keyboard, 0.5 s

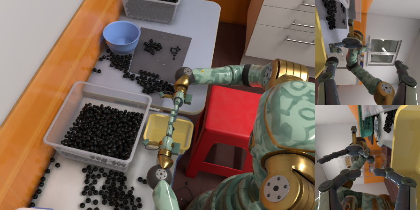R 72 757 534, -24 6 -97, 1 100 6, 16, tips 0 -14 84, 0 13 85. L 64 715 498, 22 -10 97, -4 -99 -9, 83, tips 0 47 97, 0 -50 97. Camera 1604, 2 79 61, 100 -3 0

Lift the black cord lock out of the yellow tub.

R> d1 r6 w5 i14 e3 l2 x10 thumb 0 3 -1 index 0 -5 -2 L> a2 f9 w4 k5 q2 l11 x4 thumb 0 -5 0
